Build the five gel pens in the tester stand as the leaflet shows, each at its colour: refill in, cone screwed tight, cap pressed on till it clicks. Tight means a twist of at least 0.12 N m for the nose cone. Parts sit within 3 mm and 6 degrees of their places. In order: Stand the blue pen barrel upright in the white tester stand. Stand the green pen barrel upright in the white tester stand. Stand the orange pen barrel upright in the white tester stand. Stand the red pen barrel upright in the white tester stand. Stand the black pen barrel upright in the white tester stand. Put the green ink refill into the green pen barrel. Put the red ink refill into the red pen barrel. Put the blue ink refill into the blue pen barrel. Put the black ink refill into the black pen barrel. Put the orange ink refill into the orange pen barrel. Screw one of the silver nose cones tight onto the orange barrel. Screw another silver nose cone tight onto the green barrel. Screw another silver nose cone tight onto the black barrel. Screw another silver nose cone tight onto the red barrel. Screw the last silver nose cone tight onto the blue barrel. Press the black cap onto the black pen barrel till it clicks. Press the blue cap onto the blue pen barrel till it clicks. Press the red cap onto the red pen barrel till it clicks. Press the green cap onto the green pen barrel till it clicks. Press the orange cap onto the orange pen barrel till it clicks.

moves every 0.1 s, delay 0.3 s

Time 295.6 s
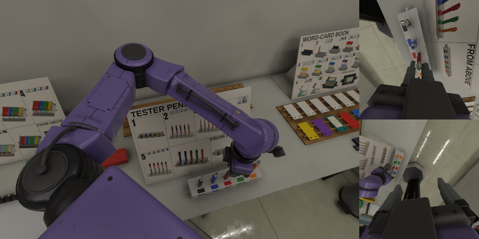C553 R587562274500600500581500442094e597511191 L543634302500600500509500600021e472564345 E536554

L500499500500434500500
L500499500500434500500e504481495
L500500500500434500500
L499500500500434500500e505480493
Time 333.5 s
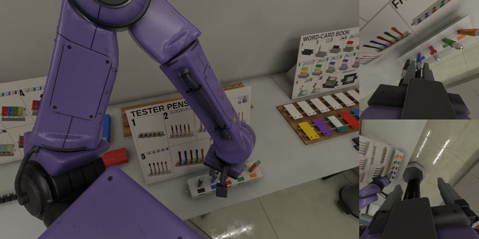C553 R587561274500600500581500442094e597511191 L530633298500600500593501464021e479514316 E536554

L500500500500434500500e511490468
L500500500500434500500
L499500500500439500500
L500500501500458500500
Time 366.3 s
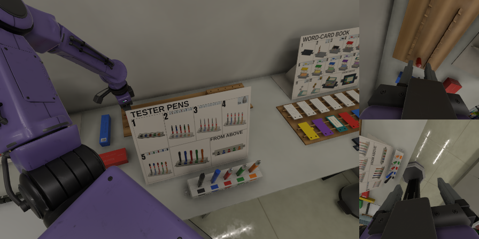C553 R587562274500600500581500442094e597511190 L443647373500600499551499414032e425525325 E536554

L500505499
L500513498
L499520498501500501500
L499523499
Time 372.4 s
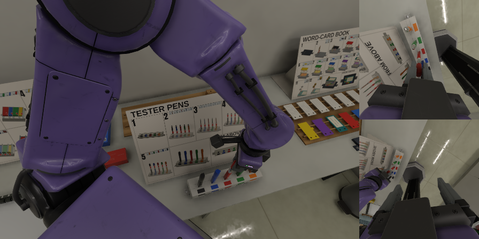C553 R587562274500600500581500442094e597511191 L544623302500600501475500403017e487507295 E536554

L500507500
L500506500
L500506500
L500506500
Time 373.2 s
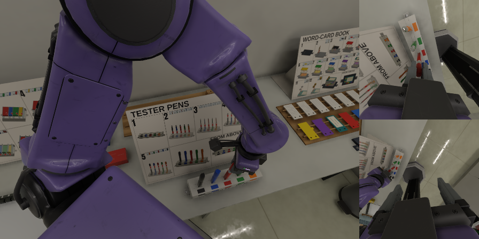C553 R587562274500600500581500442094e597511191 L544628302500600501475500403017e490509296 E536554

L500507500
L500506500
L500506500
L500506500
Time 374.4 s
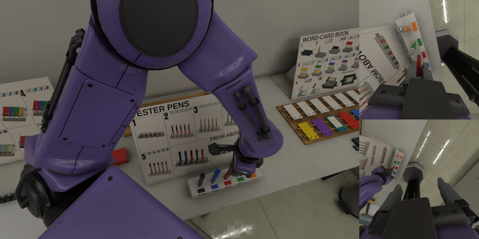C553 R587562274500600500581500442094e598511191 L544633302499600501475501403017e494512296 E536554

hold
hold
hold
hold
L500500500500500500500
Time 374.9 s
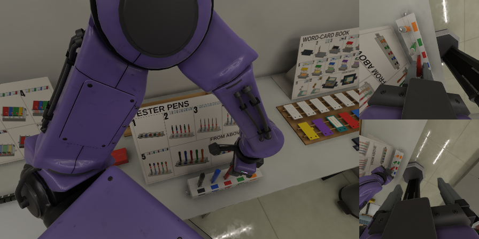C553 R587562274500600500581500442094e597511191 L544633302499600501475500403017e494512296 E536554

hold
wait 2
L500500500500500500515
hold
hold
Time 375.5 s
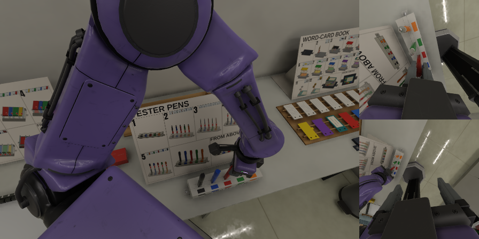C553 R587562274500600500581500442094e597511191 L544633302499600500475500403017e494512296 E536554

hold
L500498500
L499491500500500499500
L499482500
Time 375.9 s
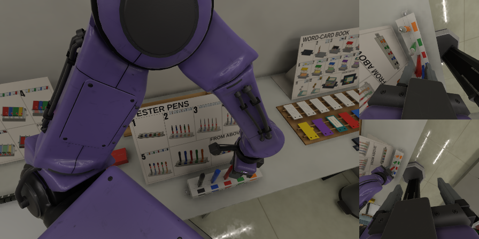C553 R587562274500600500581500442094e597511191 L544633302499600500475500403032e494512296 E536554

L499473500
L499467500
L500468500
L500474500
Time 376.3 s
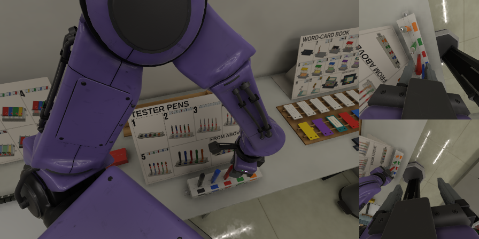C553 R587562274500600500581500442094e597511191 L544630302499600500476500403032e492510296 E536554

L500484500
hold
hold
hold
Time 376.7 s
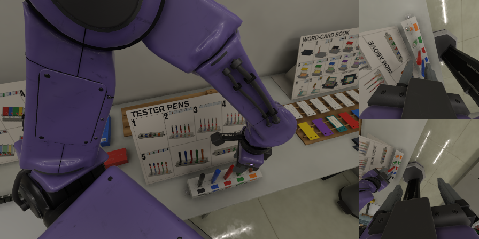C553 R587562274500600500581500442094e597511191 L544619302500600501475501403032e484505295 E536554

B500500499
B500500492
B500500479
B500500463
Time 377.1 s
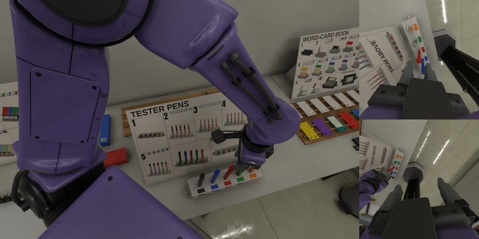C553 R587562274500600500581500442094e597511191 L544617302500600500475500403032e483505295 E536554

R501500498 L501500499 B500500450
L502500498 B500500440
R501500498 B500500433
L500500499500501500500 B500500428
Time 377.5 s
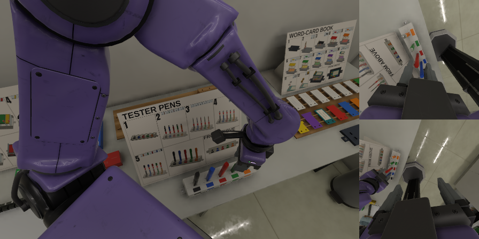C553 R587562274500600500581500442094e598511192 L544617302500600500475500403032e482505294 E536554

B500500426
L500500500 B500500426
B500500430
B500500437
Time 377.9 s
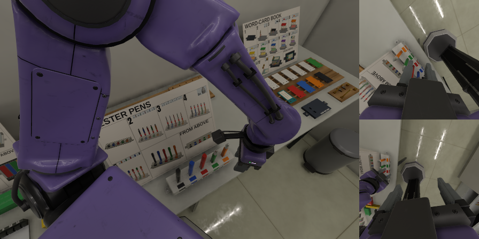C553 R587562274500600500581500442094e598511193 L544617302499600500475500403032e481505294 E536554

B499500447
B499500459
L498499501 B500500472
B500500486
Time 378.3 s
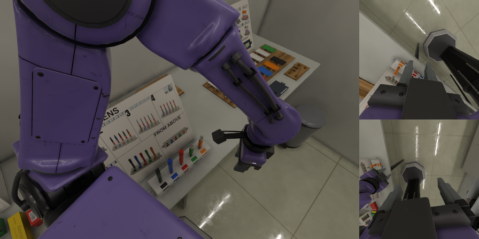C553 R587562274500600500581500442094e598511193 L544617302499600500475500403032e482505295 E536554

R499500503
R499500502 L499500501500499500500
hold
hold
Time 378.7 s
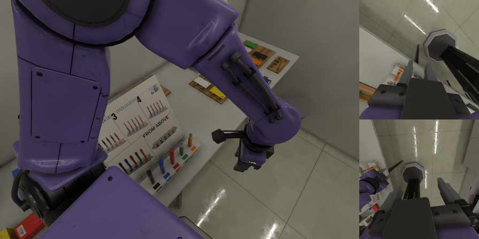C553 R587562274500600501581500442094e597511191 L544617302499600500475500403032e483505295 E536554

hold
hold
hold
L502499515500501500500
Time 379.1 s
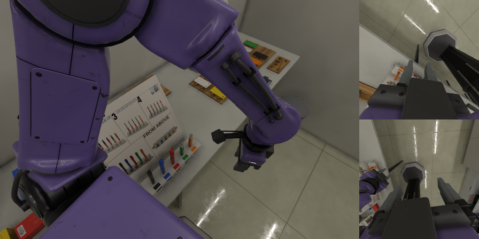C553 R587562274500600500581500442094e597511191 L544617302499600500476500403032e483505295 E536554

L503498532501502501500
L503498551501503501500
L499499563501504501500
L493500571501506502500
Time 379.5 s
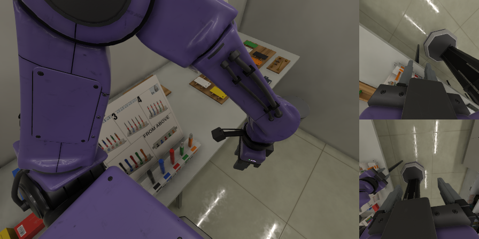C553 R587562274500600500581500442094e597511191 L545617305499600501475500403032e483505295 E536554

L487502574502506502500
L481504574502507502500
L476505573503507502500
L472507572503507502500
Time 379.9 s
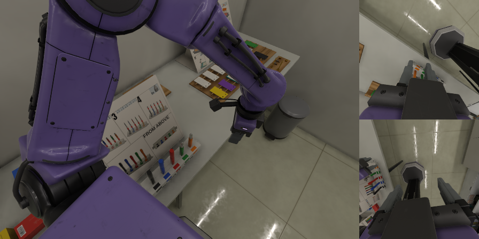C553 R587562274500600500581500442094e597511190 L543617327497600501469501405032e482509306 E536554

L469508570503507503500
L466509569502507503500
L463510567502508503500
L460512565502508503500
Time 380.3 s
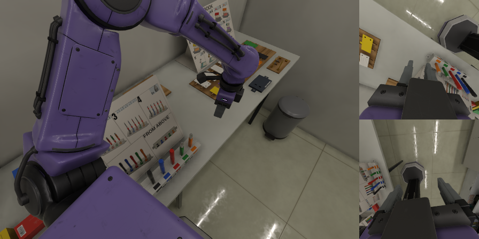C553 R587562274500600500581500442094e597511190 L535619354495600504461502408032e477515318 E536554

L458513563503508503500
L455514562503507503500
L454515559502507503500
L451517557502507503500e478528522
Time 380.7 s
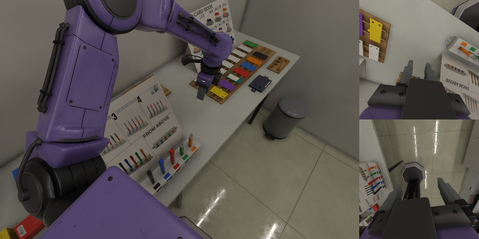C553 R587562274500600500581500442094e597511190 L521623378492599506452501412032e471522328 E536554

L449518554502508503500
L446519551502507503500
L444521548502507502500
L442522543502506502500
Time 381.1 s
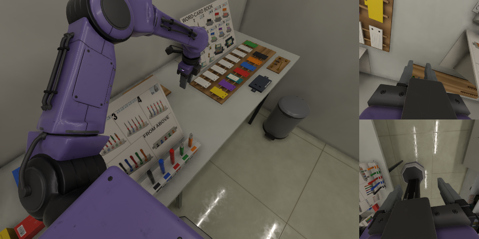C553 R587562274500600500581500442094e597511190 L504629399489599509444501417032e465532336 E536554

L442524538502506502500
L446523530502505502500
L451522523502505502500
L462521516
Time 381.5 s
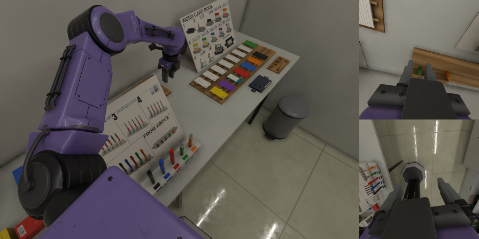C553 R587562274500600500581500442094e597511190 L483637416486598511438500422032e457544343 E536554

L474519510501502501500
L487513505
L495506502
hold
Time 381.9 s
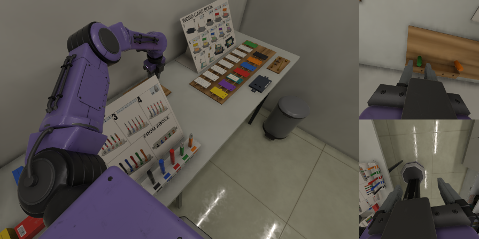C553 R587562274500600500581500442094e598511190 L466645424485598513434500425032e451553345 E536554

hold
hold
hold
L500508500
L500516501501500500500
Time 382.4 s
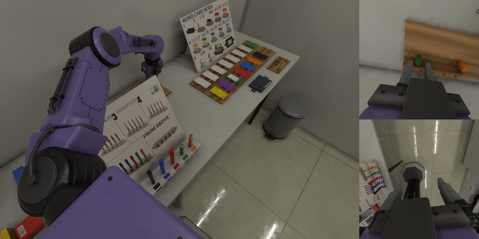C553 R587562274500600500581500442094e597511191 L464647425485598514433500426032e451556346 E536554

L499522501
L498522502
L498518502
L498512502
hold
